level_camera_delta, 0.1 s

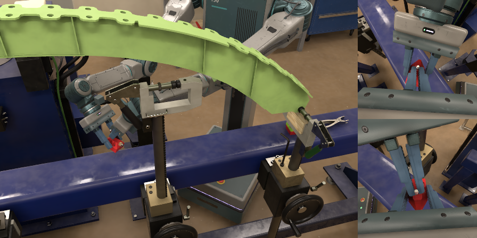R -225 817 845, 54 72 -43, -56 -7 -83, 39. L -220 784 847, -56 81 17, 38 7 92, 4. Camera 936, 0 65 76, 100 0 0

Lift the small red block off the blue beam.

R500499500500500500490 L500509500500500500496
